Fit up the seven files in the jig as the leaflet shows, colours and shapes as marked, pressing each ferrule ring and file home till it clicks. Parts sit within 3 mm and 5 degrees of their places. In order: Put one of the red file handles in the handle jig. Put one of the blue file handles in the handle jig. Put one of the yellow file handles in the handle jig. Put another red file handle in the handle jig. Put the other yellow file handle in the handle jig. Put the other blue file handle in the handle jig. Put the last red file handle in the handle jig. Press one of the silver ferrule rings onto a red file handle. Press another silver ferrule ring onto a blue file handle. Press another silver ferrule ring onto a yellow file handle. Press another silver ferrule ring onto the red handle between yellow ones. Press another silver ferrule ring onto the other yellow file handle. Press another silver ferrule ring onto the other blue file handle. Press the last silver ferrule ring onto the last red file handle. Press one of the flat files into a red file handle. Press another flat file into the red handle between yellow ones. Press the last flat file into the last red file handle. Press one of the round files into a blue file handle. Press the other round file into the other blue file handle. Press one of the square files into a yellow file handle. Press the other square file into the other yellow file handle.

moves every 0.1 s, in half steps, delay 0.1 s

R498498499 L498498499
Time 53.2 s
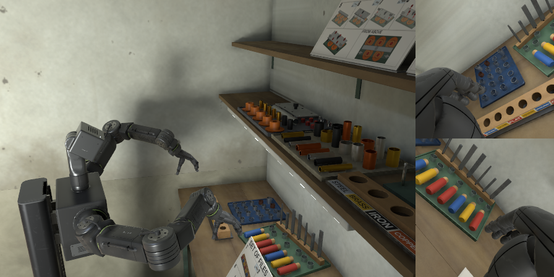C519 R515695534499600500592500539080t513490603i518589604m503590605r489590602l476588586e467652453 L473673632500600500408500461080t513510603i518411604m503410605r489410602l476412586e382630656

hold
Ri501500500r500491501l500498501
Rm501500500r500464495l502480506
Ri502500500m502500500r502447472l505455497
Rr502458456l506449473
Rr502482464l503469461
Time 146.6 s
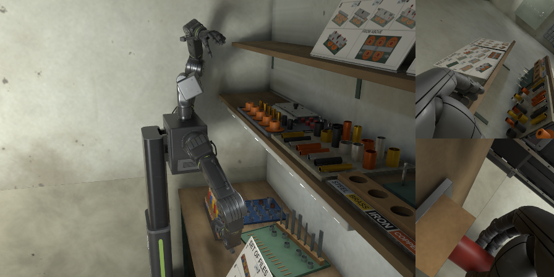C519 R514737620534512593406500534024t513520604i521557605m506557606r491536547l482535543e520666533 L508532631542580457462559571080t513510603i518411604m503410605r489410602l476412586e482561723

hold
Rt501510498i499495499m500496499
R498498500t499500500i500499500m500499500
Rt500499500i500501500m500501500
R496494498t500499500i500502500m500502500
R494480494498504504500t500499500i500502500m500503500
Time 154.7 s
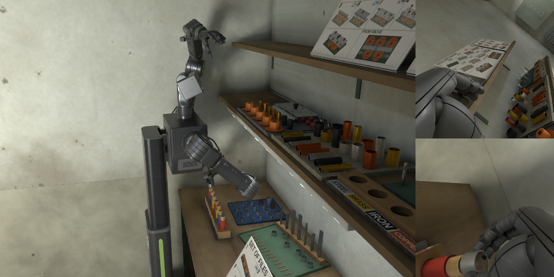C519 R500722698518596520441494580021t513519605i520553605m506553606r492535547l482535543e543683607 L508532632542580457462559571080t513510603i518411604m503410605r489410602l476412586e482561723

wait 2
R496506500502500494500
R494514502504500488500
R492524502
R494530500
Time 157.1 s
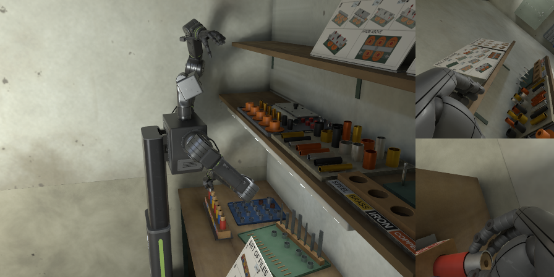C519 R499730698523595523440496580015t511522604i525546603m504553605r491536547l481535543e541686607 L508532631542580457462559571080t513510603i518411604m503410605r489410602l476412586e482561723

R504524504
hold
hold
R502512502t505535484i494492496m500482491
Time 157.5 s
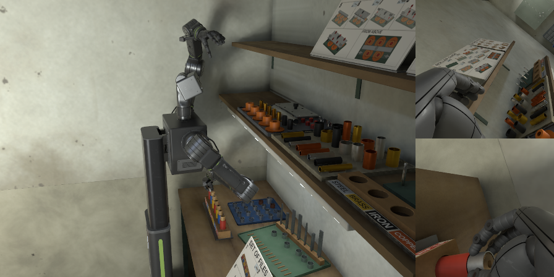C519 R499731698523595523440495580014t511522604i524544602m504553605r491536547l481535543e540686607 L507532631542580457462559571080t513510603i518411604m503410605r489410602l476412586e482561723

R500502498t501513497i498497499m500493498
R500498500t500499500i501500500m502500500
R500496500t501499500i502501500m504501500
Rt501498500i501502500m502501500
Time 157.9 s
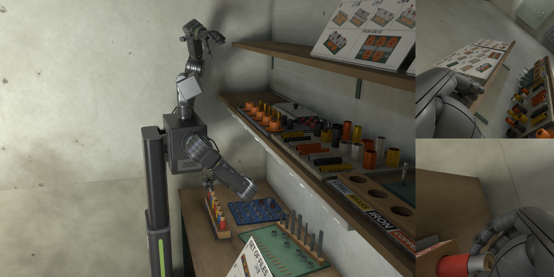C519 R499730698523595522440496580017t510520604i524545602m503555606r491536547l481535543e540686606 L508532632542580457462559571080t513510603i518411604m503410605r489410602l476412586e482561723

R498496498t501499500i501503500m500502500
Rt501497500i501508501m501505500r500499502l500499502
R496492498t501493500i500516502m501511499l501498503
R496478496t501491500i497518502m501512499r500498505l501499504
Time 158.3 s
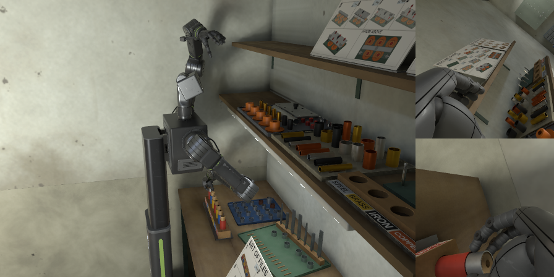C519 R499730698523595522440496580025t511517604i525551603m504559606r491536548l481534544e541686607 L508532632542580457462559571080t513510603i518411604m503410605r489410602l476412586e482561723

R500466490t501494500i497513502m501507500r500500504
R524464468498506506500i497507501r500500503l500500502
R552474444494514514500i497502500r500500502
R580488420492520520500i498501500l500500501
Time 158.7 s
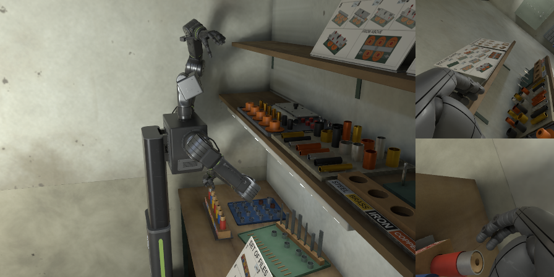C519 R500725695522595521442496581045t512510604i522567605m505568605r491535553l482533548e542685605 L508532632542580456462559571080t513510603i518411604m503410605r489410602l476412586e482561723

R596498408492522524500r500500502l501500501
R604506402492524526500l501500501
R606512400492524526500r500500501l500500501
R606514400492524524500r500499501l500500501
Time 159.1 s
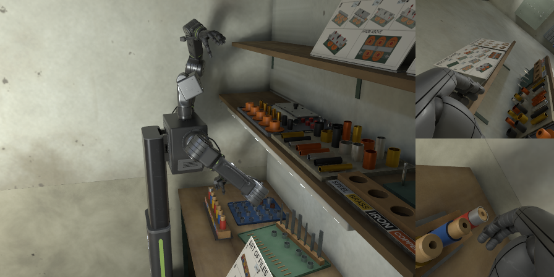C519 R514725682513598515451493587045t513510604i520568605m505568605r491535555l482533549e548679588 L508532632542580457462559571080t513510603i518411604m503410605r489410602l476412586e482561723

R606516402492522520500
R606516402492520516500
R606516402492518514500
R604516400492516512500
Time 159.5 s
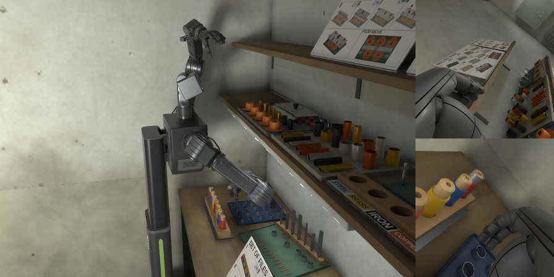C519 R533727664501600510465491593045t513510604i520568605m505568605r492534556l482533550e550670569 L508532631542580457462559571080t513510603i518411604m503410605r489410602l476412586e482561723

R602514398494514508500e494442430
R602514398494512504500
R600516398494512502500
R600518400492510500500
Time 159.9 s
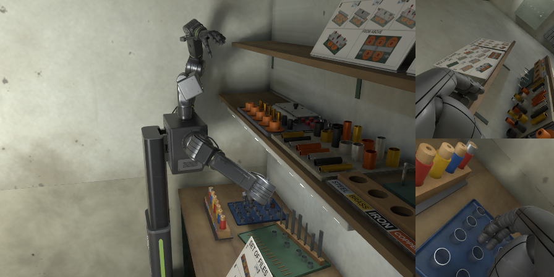C519 R548730649497600507473492596045t513510604i520568605m505568605r492534556l482533550e549660556 L508532631542580457462559571080t513510603i518411604m503410605r489410602l476412586e482561723

R598520400492508498500
R598522402492508498500
R592528404492510498500
R578538418492514500500
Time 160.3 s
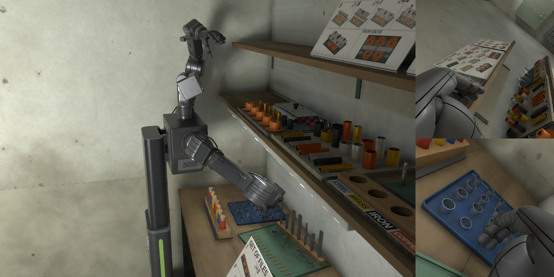C519 R567734630497600503479497598045t513510604i520568605m505568605r492534556l482533550e546657549 L508532631542580457462559571080t513510603i518411604m503410605r489410602l476412586e482561723

R560544436492514504500
R536536462494512504500
hold
hold
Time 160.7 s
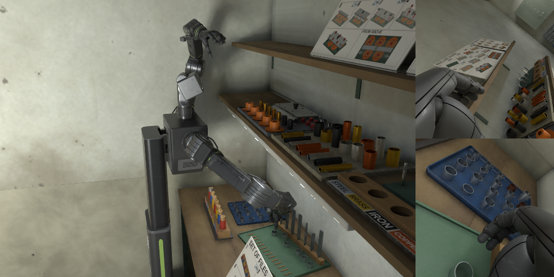C519 R577740619495600500486500599045t513510604i520568605m505568605r492534556l482533550e544659548 L508532631542580457462559571080t513510603i518411604m503410605r489410602l476412586e482561723

hold
R498498502
hold
R498508502t500505500i500495500m500495500
R498528502500500498500
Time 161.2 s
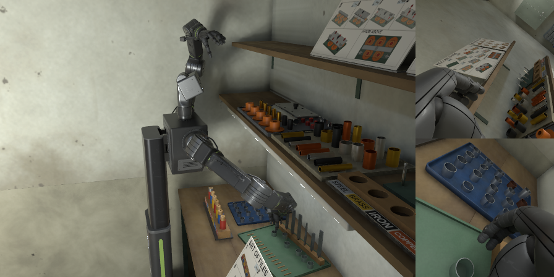C519 R578741619495600499486500599045t513510604i520568605m505568605r492534556l482533550e544659548 L508532631542580457462559571080t513510603i518411604m503410605r489410602l476412586e482561723

R498542502t500505500i500495500m500495500e504520518
R498548502t500504500i500495500m500495500e504522520
R498538500t500504500i500495500m500495500
R498528502t500504500i500495500m500494500
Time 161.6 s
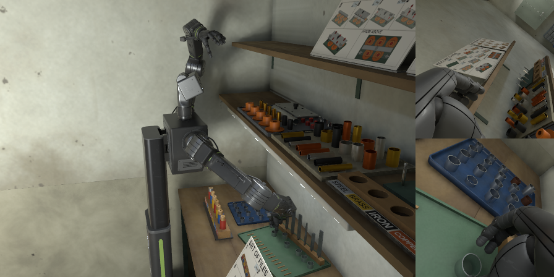C519 R578745619496600499486500599035t513515604i520563605m505563605r492534556l482533550e545662551 L508532631542580457462559571080t513510603i518411604m503410605r489410602l476412586e482561723

Rt500504500i500495500m500494500
R496506502t500504500i500495500m500494500
Rt500504500i500495500m500494500
Rt500499500i500495500m500499500
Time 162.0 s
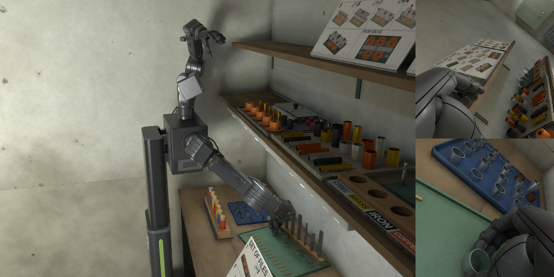C519 R578750619496600499486500599023t513520604i520556605m505555606r492534556l482533550e545664552 L508532631542580457462559571080t513510603i518411604m503410605r489410602l476412586e482561723

Rt500504500i499499500m500498499
Rt501510498i499498499m500497498r500500498l500500499
Rl501500498
Rt500507498r500500497
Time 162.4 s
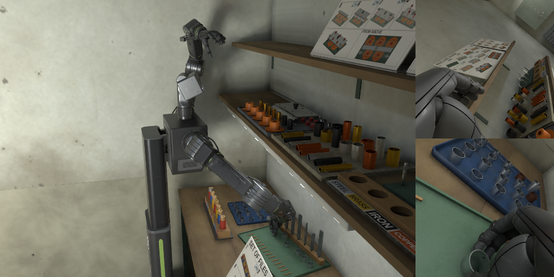C519 R577750619496600499486500599021t513520605i520554606m505554606r492534555l482533549e545664552 L508532631542580457462559571080t513510603i518411604m503410605r489410602l476412586e482561723

Rl501500498
R498498502r500500498l500500498
Rr500500498l500500498
hold
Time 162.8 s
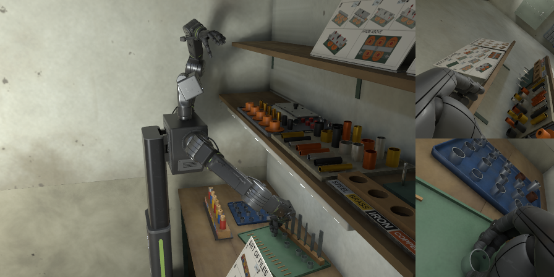C519 R577750619496600499486500599021t513520604i520554605m505554605r492534552l482533547e545664552 L508532631542580457462559571080t513510603i518411604m503410605r489410602l476412586e482561723

Rm500496499r500501498l500501499
Rt500507499l500501499
Rr500501498l500501499
R496496504
R486480512502496500500i499496499r500501499l500500499
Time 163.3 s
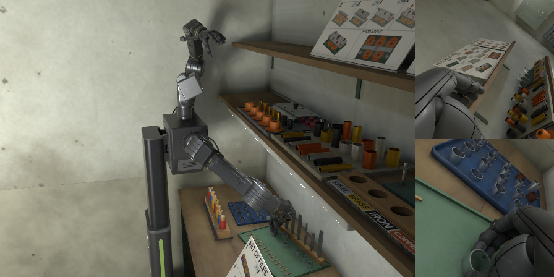C519 R577750619496600499486500599021t513520604i520554605m505554606r492535549l482534545e545664552 L508532631542580457462559571080t513510603i518411604m503410605r489410602l476412586e482561723

R472464524502492502500t500508498r500501499
R448454546506484506500
R424456566506478508500t501508498
R408460582508472510500
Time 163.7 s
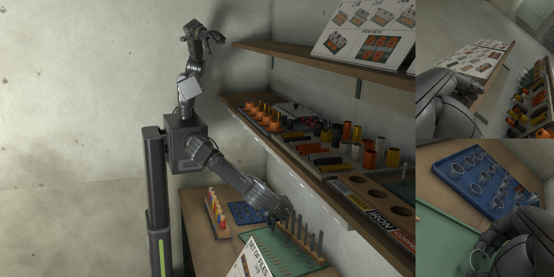C519 R572745624494600501481498598021t512521604i520554605m505554606r492536548l482534544e545662551 L508532631542580457462559571080t513510603i518411604m503410605r489410602l476412586e482561723

R402464590510470510500m500495498r500501499l500501499e518504530
R400466592510470510500t500509498e520506536
R398466592510470508500e522508544
R398466592508470508500e524512550
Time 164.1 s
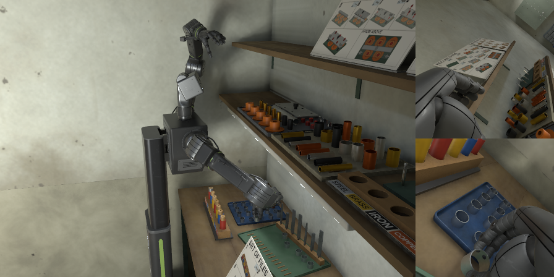C519 R557739639489599504465492593020t513521604i520554605m505554605r492536547l481535543e547663555 L508532631542580457462559571080t513510603i518411604m503410605r489410602l476412586e482561723

R398464590506472506500e526512558
R398464590504472504500e528510566
R398462588502472500500
R396462590502472498500
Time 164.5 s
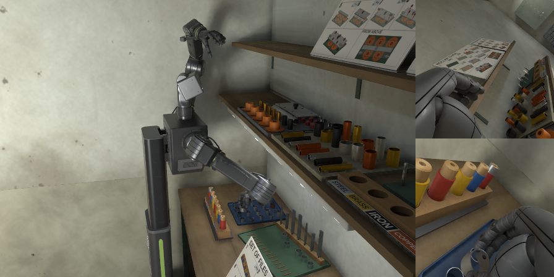C519 R540733654485599505451488586020t513521604i520554605m505554605r492536547l481535543e552664564 L508532631542580457462559571080t513510603i518411604m503410605r489410602l476412586e482561723

R396460588500474494500
R394458588498476492500
R394458588496476488500
R394460588494476486500
